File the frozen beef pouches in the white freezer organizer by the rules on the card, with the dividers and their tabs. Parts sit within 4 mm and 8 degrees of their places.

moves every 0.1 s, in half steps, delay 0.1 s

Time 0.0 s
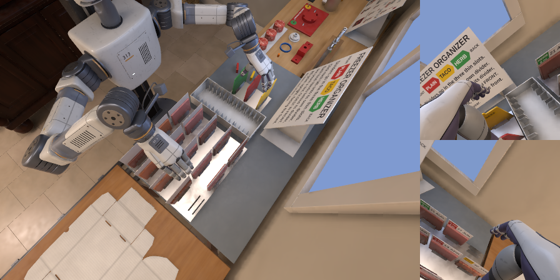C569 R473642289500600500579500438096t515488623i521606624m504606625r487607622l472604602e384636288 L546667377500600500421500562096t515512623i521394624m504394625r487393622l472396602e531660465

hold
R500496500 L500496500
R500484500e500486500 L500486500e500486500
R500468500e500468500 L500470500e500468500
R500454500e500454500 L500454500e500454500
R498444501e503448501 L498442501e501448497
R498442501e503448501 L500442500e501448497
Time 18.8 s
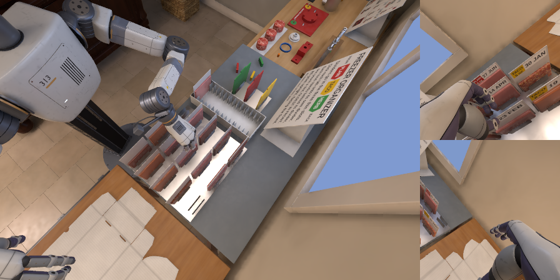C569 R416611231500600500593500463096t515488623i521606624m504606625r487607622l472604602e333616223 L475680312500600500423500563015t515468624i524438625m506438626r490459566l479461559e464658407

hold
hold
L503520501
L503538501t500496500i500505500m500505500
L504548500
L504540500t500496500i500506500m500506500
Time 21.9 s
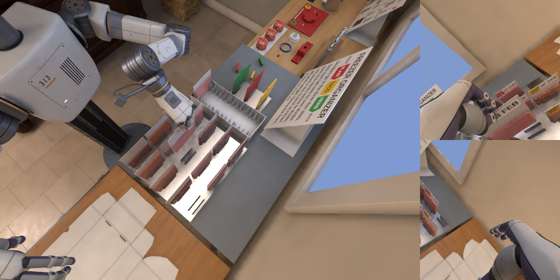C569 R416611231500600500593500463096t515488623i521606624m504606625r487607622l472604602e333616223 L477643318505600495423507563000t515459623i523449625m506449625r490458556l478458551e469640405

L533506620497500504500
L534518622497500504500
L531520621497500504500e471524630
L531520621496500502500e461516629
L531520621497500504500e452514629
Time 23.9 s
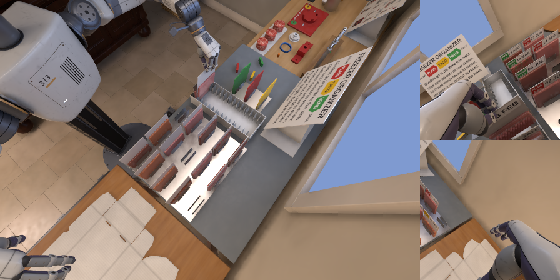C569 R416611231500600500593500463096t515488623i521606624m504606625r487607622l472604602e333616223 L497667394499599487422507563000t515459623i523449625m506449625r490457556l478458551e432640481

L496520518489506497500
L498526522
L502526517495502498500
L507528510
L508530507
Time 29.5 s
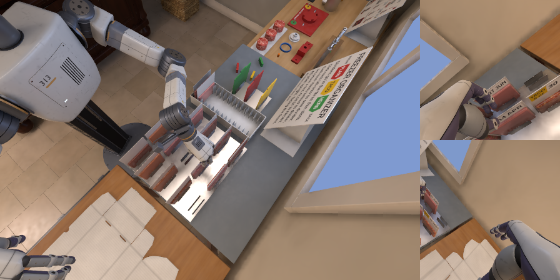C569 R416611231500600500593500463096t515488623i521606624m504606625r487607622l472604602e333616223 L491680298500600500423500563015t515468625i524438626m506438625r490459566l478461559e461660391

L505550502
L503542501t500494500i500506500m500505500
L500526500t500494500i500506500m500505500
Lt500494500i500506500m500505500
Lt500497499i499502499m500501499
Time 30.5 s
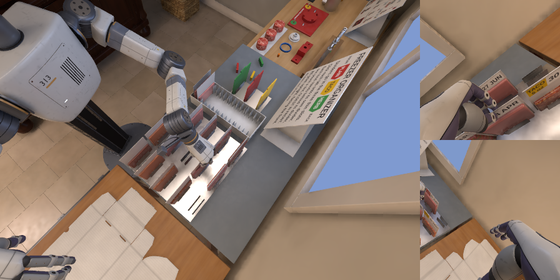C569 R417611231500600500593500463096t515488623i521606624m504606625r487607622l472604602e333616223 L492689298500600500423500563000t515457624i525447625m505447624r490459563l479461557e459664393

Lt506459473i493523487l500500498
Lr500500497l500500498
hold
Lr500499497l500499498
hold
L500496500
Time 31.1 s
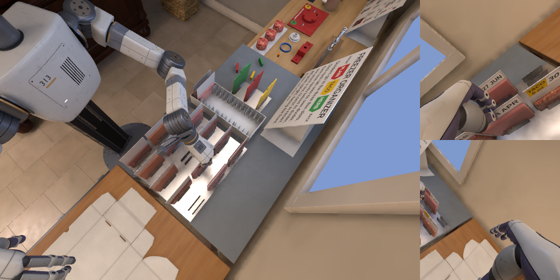C569 R417611231500600500593500463096t515488623i521606624m504606625r487607622l472604602e333616223 L492689298500600500423500563000t516457624i524447625m506447624r490459558l479460553e459664393

Lr500499499l500499499
hold
hold
L498496501t505459473r499499499l500499499
L498492501
L500476500
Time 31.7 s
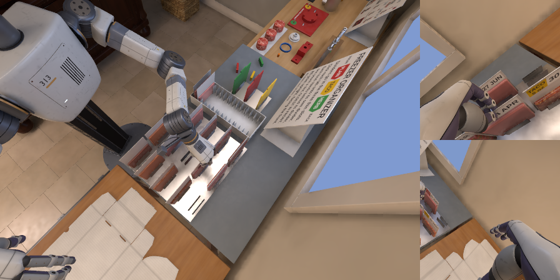C569 R417611231500600500593500463096t515488623i521606624m504606625r487607622l472604602e333616223 L492689298500600500423500563000t516457624i524447625m506447624r490458556l478458551e459664393

L500452500497500499500
L500418500496500497500
L498392501e520448492
L498374501497500495500e522436486
L498370501e520432483
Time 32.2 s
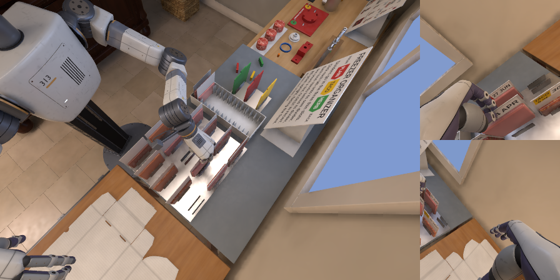C569 R417611231500600500593500463096t515488623i521606624m504606625r487607622l472604602e333616223 L492673298502600498423502563000t516457624i524447625m506447624r490457556l478458551e462658392

L498372501497500495500e517432480
L500378504496500497500
L503398532496500497500e520440521
L507424566496500500500e524454560
L511460600e522484590
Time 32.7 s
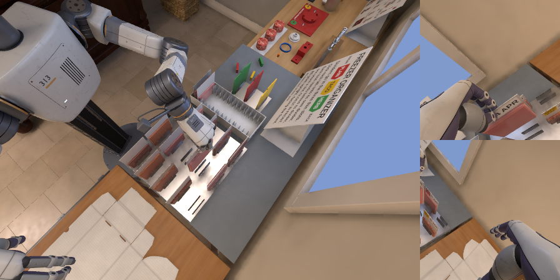C569 R416611231500600500593500463096t515488623i521606624m504606625r487607622l472604602e333616223 L492645301505600495423507563000t516457624i524447625m506447625r490457556l478458551e466643389

L514488619496500502500e513514604
L515508625497500504500e504530613
L514510623497500504500e497528616
L513510624497500504500
L513508624497500504500
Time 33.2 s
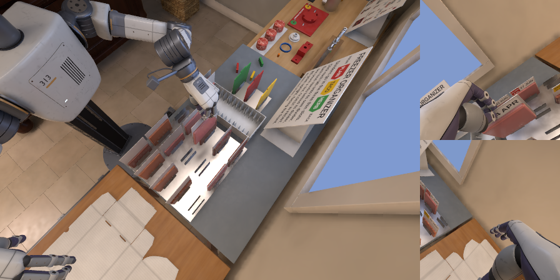C569 R417611231500600500593500463096t515488623i521606624m504606625r487607622l472604602e333616223 L495644329504600492423508563000t516457624i524447625m506447624r490457556l478458551e469644413

L514508626497500504500
L515508625
L514510623497500504500
L514510623
L512510622497500504500
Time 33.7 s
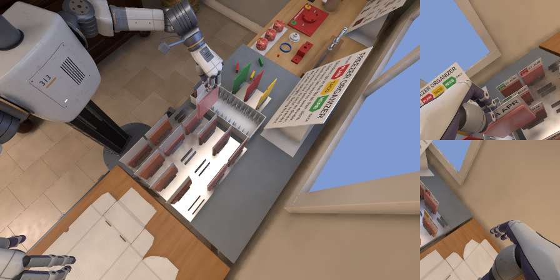C569 R417611231500600500593500463096t515488623i521606624m504606625r487607622l472604602e333616223 L499646358501599490422508563000t516457624i524447625m506447624r490457556l478458551e462649440

L513512624e442504600
L512528618496500502500e432508599
L512548606497500504500
L510572580
L507584553
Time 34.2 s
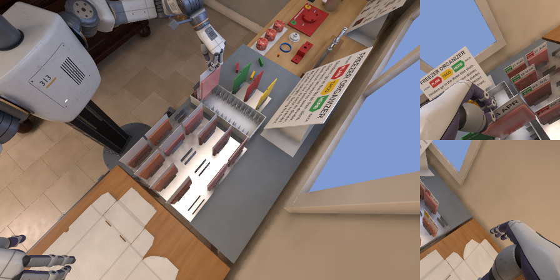C569 R416611231500600500593500463096t515488623i521606624m504606625r487607622l472604602e333617223 L501653386500599488422507563000t516457624i524447625m506447624r490457556l478458551e447651465

L501574524
L500552509
L500524500
hold
L500500500
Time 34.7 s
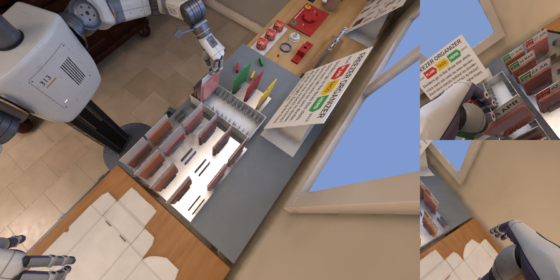C569 R417611231500600500593500463096t515488623i521606624m504606625r487607622l472604602e333616223 L502667390499599488422507563000t516457624i524447625m506447624r490457556l478458551e438652473

Lt505460474i493524487m498519488
hold
L498504505
L496514513
L496524518
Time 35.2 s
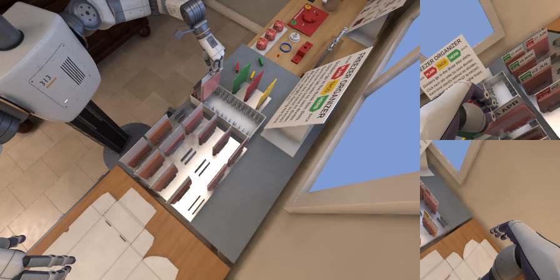C569 R417611231500600500593500463096t515488623i521606624m504606625r487607622l472604602e333616223 L502668391499599488422507562000t516457624i525447625m506447625r490457556l478458551e438652473

L499526516
L504528512
L507528510
L506530508
L504530507502500499500
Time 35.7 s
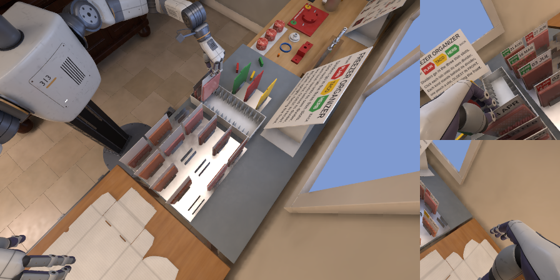C569 R417611231500600500593500463096t515488623i521606624m504606625r487607622l472604602e333616223 L503674394499599488422507563000t516457624i525447625m506447625r490457556l478458551e434652476

L502522504
hold
hold
hold
L491516491506500495500
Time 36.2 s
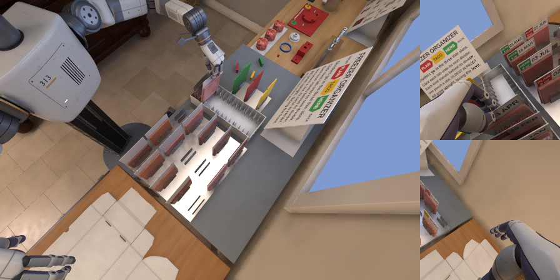C569 R416611231500600500593500463096t515488623i521606624m504606625r487607622l472604602e333616223 L503678395499599488422507563000t516457624i525447625m506447625r490457556l478458551e433653477

L485534483512500489500
L481548481511500487500
L486546482509500491500
L493536490504500495500
L497526495t503468482i494518491m498515491
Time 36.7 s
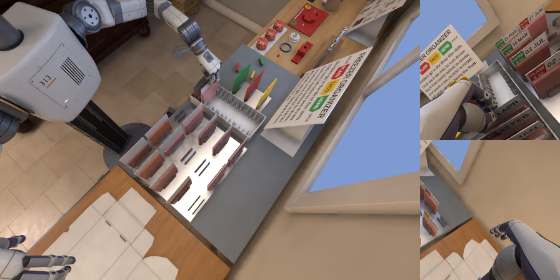C569 R416611231500600500593500463096t515488623i521606624m504606625r487607622l472604602e333616223 L500687392506600496423508563000t516457624i525447625m506447625r490457556l478458551e432656476

L502514499t500488496i498506498m499505498
L501504497t500501500i499499500m499499500
Lt499503500i500497500m499497500
Lt500504499i500495499m500495499
Lt500510499i500491499m500491500r500500503l501502503
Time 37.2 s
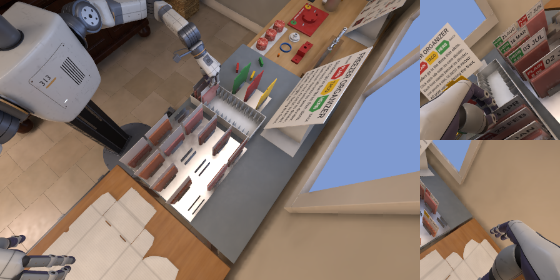C569 R416611231500600500593500463096t515488623i521606624m504606625r487607622l472604602e333616223 L500689391507600496423508563001t516460624i525445625m506444625r490457556l478458551e432657476

Li499494500m500495501r500501504l501503504
Lt499505501r500502507l500501503
Lr500501504l500500502
Li499500500r500499503l500500502
L500502500r500500502
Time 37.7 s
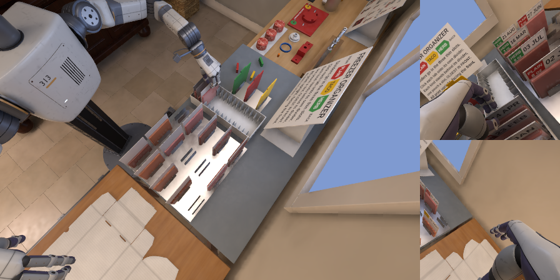C569 R416611231500600500593500463096t515488623i521606624m504606625r487607622l472604602e333616223 L500689391507600496423508563015t515468624i524438625m506438626r490459563l478460555e432657476

Lr500500502l500500502
hold
Lr500500501l501500502
Lr500501501
hold
L501490502l500501501
L501472502
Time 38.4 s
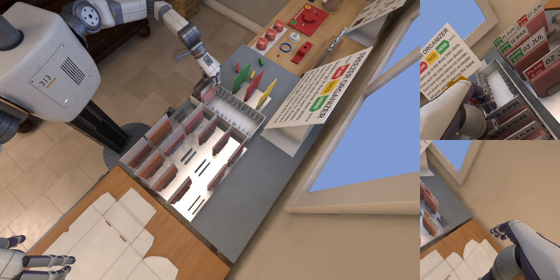C569 R416611231500600500593500463096t515488623i521606624m504606625r487607622l472604602e333616223 L500689391507600496423508563015t515468625i524438625m506438626r490460566l479460559e432657475

L494450488
L482436462501500502500
L467444432503500505500l501500500
L456468408505500506500
L447490394505500506500
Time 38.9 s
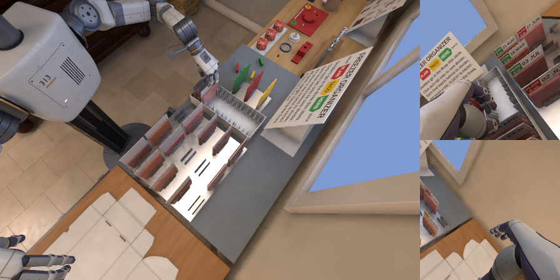C569 R416611231500600500593500463096t515488623i521606624m504606625r487607622l472604602e333616223 L496678383505600497423506563015t515468625i524438625m506438626r490460566l479461559e437658471

L445500391504500507500
L446506393
L450512400502500504500
L458514418
L470512441501500502500
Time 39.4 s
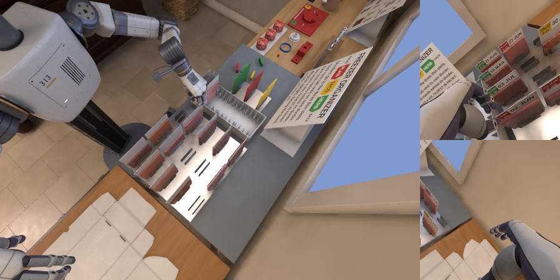C569 R416611231500600500593500463096t515488623i521606624m504606625r487607622l472604602e333616223 L484679358501600500422501563015t515468625i524438625m506438626r490460566l479461559e449667449

L482508466
hold
hold
hold
hold
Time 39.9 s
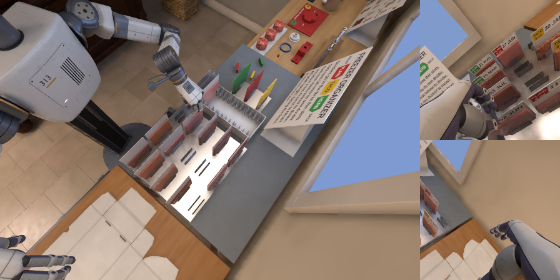C569 R416611231500600500593500463096t515488623i521606624m504606625r487607622l472604602e333616223 L481680352500600500422500563015t515468625i524438625m506438626r490460566l479461559e452670441

L502520499
L502540499t500494500i500504500m500505500
L503550501
L501542502t500494500i500504500m500506500
L502524499t500495500i500504500m500506500
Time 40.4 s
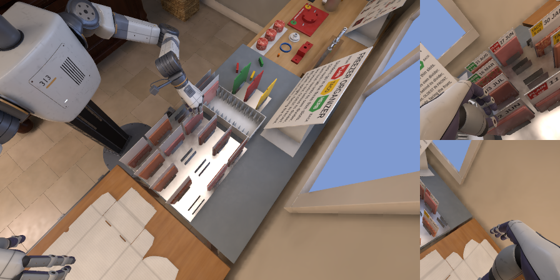C569 R416611231500600500593500463096t515488623i521606624m504606625r487607622l472604602e333616223 L481687352500600500422500563006t515463625i524441625m506443626r490460566l479461559e450672443

L500510500t500495500i500504500m500506500
Lt500495499i500505500
L500500500t500499499i500505500m500501499
Lt501491497i499503499m499506497
Lt503473488i497510495m498514492r500500498l500500498
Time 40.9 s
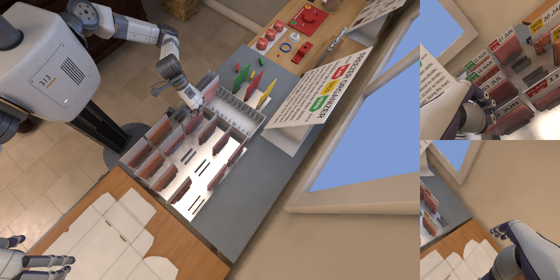C569 R416611231500600500593500463096t515488623i521606624m504606625r487607622l472604602e333616223 L481689352500600500422500563000t515461625i524447626m507447626r490460566l479461559e448673443

Lt506459476i496517490m498521487r500500497
L500500500t508456471i496520489m500523485r500500497l501500497
Lt508457472i497520489r500500497
Lr500500497l501499498
Lt507458473r500500497l500499498
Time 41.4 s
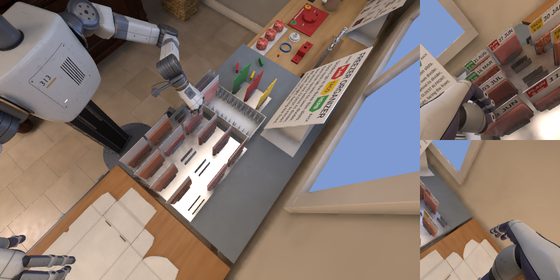C569 R416611231500600500593500463096t515488623i521606624m504606625r487607622l472604602e333616223 L481689352500600500422500563000t515458624i522447625m506448625r490460562l479461556e448674443

Lr500500497l500500498
L500498500r500499497l500500498
L500488500
L500470500499500498500t506458473r500499498l500499498
L499442503495500496500
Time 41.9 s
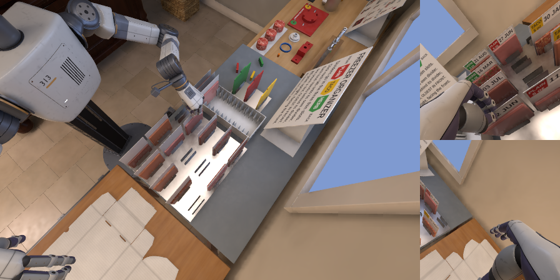C569 R417611231500600500593500463096t515488623i521606624m504606625r487607622l472604602e333616223 L481688352500600500422500563000t515458624i523448624m506448625r490459558l479460553e448673443

L500416504495500494500
L510406520493500495500r500499499l500499499
L531416542492500497500
L549442569493500499500
L562470585492500502500r499498499
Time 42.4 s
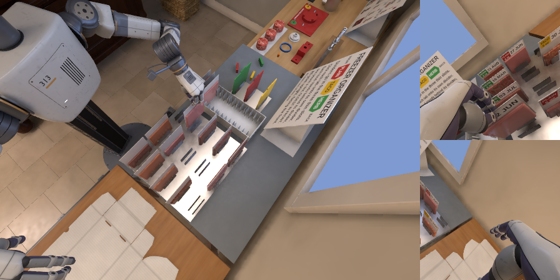C569 R416611231500600500593500463096t515488623i521606624m504606625r487607622l472604602e333616223 L485670357504600494422507563000t515458624i523447625m506448625r490458556l478459551e452667445

L568488591493500504500
L570494595494500505500
L567494589494500505500
L560496581495500503500
L550496566495500503500
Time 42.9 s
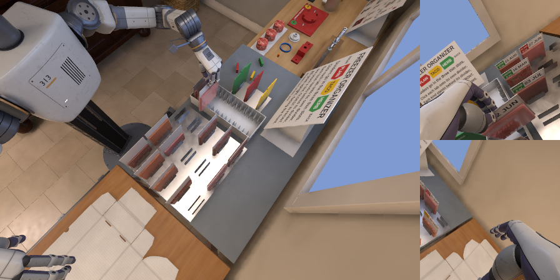C569 R417611231500600500593500463096t515488623i521606624m504606625r487607622l472604602e333616223 L500667378500599489422507563000t515458624i523447625m506448625r489457556l478458551e445661461

L536496547
L518498527
L507498510
hold
L500498500t505458473
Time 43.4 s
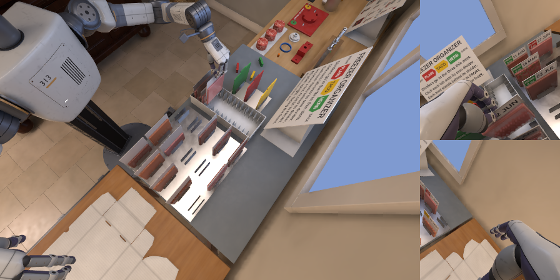C569 R417611231500600500593500463096t515488623i521606624m504606625r487607622l472604602e333616223 L507667387499599487422508562000t515458624i523447625m506448625r489457556l478458551e442658466

hold
L499500503
L497508508501504502500
L497518515502508504500
L499526516502508504500
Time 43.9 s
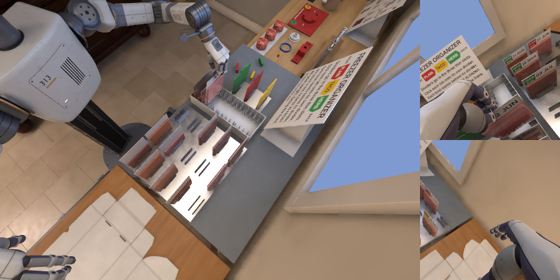C569 R417611231500600500593500463096t515488623i521606624m504606625r487607622l472604602e333616223 L507668387499599488423507564000t515458624i523447625m506448625r489457556l478458551e442658466

L503530514
L506528511
L506528508
L505528506502500499500
L502526504
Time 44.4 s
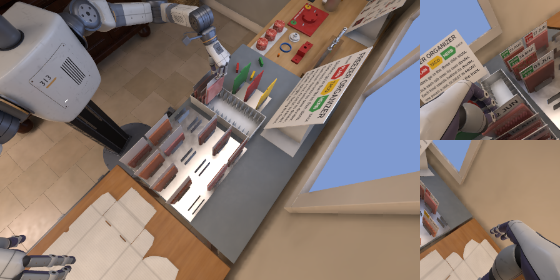C569 R417611231500600500593500463096t515488623i521606624m504606625r487607622l472604602e333616223 L508675390497599488425506566000t515458624i523447625m506448625r489457556l478458551e439659468

L501518502502500499500
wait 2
Lt504458474
hold
L495508496504500495500
L486524487509502491500
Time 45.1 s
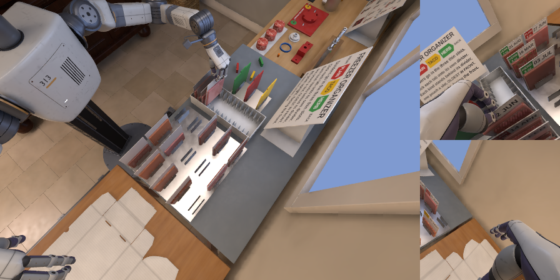C569 R416611231500600500593500463096t515488623i521606624m504606625r487607622l472604602e333616223 L508678391498599489425505566000t515458624i523447625m506448626r489457556l478458551e438660469

L481540481511502487500
L484546481512502489500
L491542487
L495532494
L499520498t501477489i498510495m499512493
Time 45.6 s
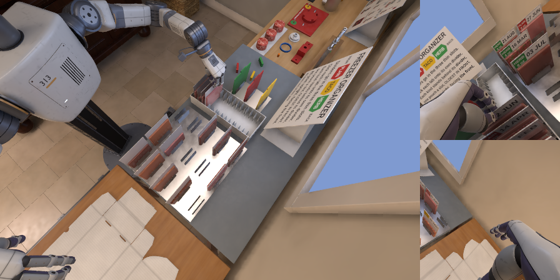C569 R416611231500600500593500463096t515488623i521606624m504606625r487607622l472604602e333616223 L505687388505600497426505567000t515458624i523447625m506448626r489457556l478458551e437663468

L502510499t500501500i500501500m500501500
L503500496t500502500i500498500m500498500
Lt500503500i500496500m500496500
Lt500508499i501490500m500490499r500501502l500501501
Lt500509499i500490500r501504504l501503503
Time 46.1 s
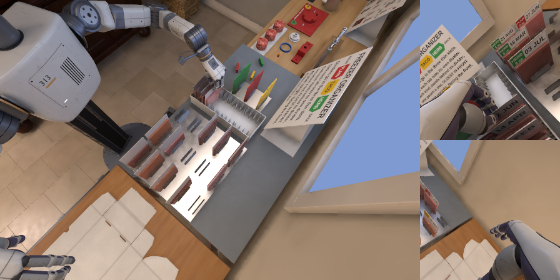C569 R416611231500600500593500463096t515488623i521606624m504606625r487607622l472604602e333616223 L505689387505600497426506567001t515461624i523445625m506446626r489457556l478458551e437664468

Lt500506500i500496501m500495500r500501505l501502505
Lt500502501r500501503
Lr500499504
L500488500l500500502
L500468500r500499503
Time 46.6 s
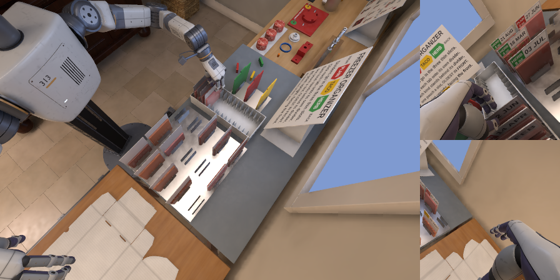C569 R416611231500600500593500463096t515488623i521606624m504606625r487607622l472604602e333616223 L505689387505600497426506567016t515469624i524438626m506438625r490459561l478461556e437664468

L500440487r500500502l500500502
L502422465
L502432431500498500500r500501501l501500502
L502460400503498501500r500501501
L503488379
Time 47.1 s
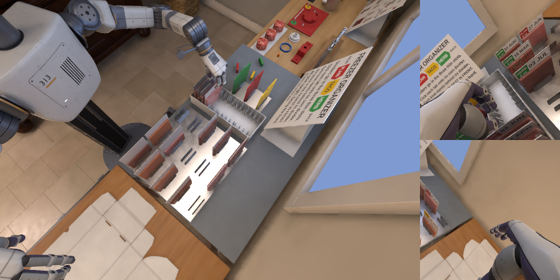C569 R416611231500600500593500463096t515488623i521606624m504606625r487607622l472604602e333616223 L506676381505600497426506567016t515469625i524438626m506438625r490459565l478461559e444663462

L504498374501498502500
L502500375501498502500r500500501
L502500375501498502500
L502500375501498502500
L502500375501498502500
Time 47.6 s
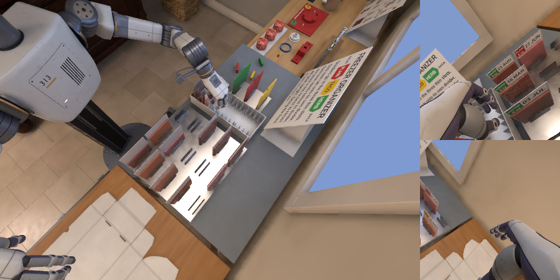C569 R416611231500600500593500463096t515488623i521606624m504606625r487607622l472604602e333616223 L506675352503600499425503566016t515469625i524438626m506438625r490460566l479461560e457666435

L502500373501498502500
L502498375
L502498373498498501500
L502498375500498500500
L502502375501498502500
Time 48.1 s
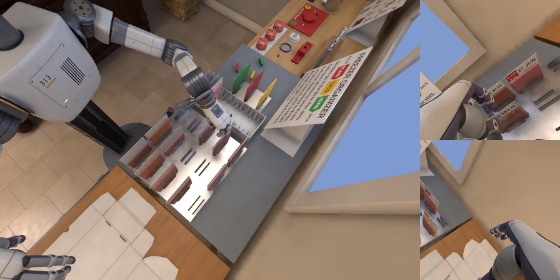C569 R416611231500600500593500463096t515488623i521606624m504606625r487607622l472604602e333616223 L507675322501600500424501565016t515469625i524438626m506438625r490460566l479461560e462663408

L502506375501498502500e494460388
L503514379
L503522388
L501528411e481472424
L502524438e489472454
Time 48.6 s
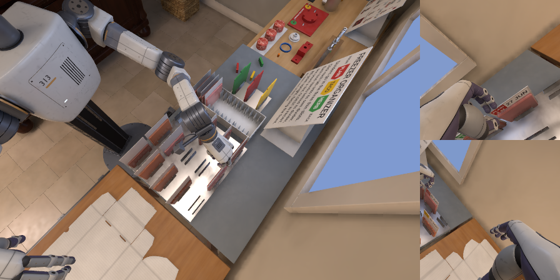C569 R416611231500600500593500463096t515488623i521606624m504606625r487607622l472604602e333616223 L507677293499600501423499564016t515469625i524438626m506438625r490460566l479461560e460655381

L503516467e498480479
hold
hold
hold
hold
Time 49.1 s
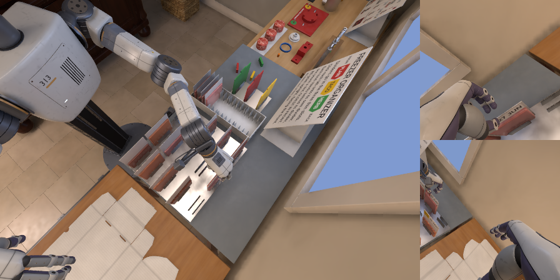C569 R416611231500600500593500463096t515488623i521606624m504606625r487607622l472604602e333616223 L508680284500600500423500564016t515469625i524438626m506438625r490460566l479461560e458651375

L502520499e503500505
L503540501500498500500t500494500i500506500m500505500e503502510
L505548502e500508509
L503542501t500494500i500507500m500505500e497512504
L502526499t500495500i500507500m500505500
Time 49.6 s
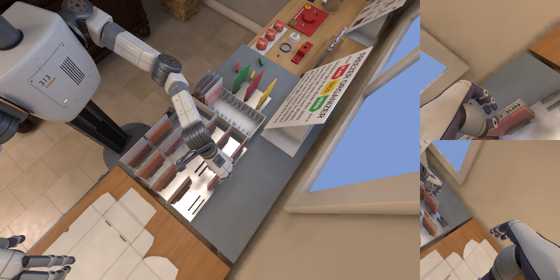C569 R416611231500600500593500463096t515488623i521606624m504606625r487607622l472604602e333616223 L508686285500600500422500563008t515465625i524442626m506441626r490460566l479461560e458651376

Lt500495500m500505500
Lt500495500m500506500
Lt502483493i497510496m500507496r500500498l500500499
Lt504467482i495518491m499513491r500500497l500500497
Lt507457471i493524487m498519486r500500497
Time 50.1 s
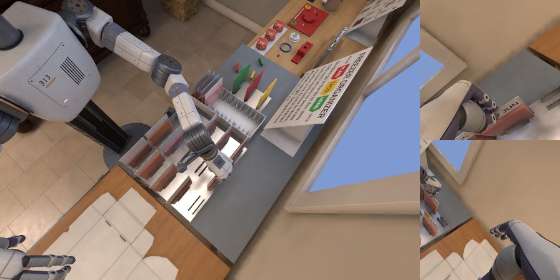C569 R416611231500600500593500463096t515488623i521606624m504606625r487607622l472604602e333616223 L508689285500600500422500563000t515460625i524448626m506447626r490460566l479461559e458653376

Lr500500497l501500497
Lt507458473i494525487m497520487r500500497
Li493524487r500500497l501499498
Lr500500497l500499498
hold
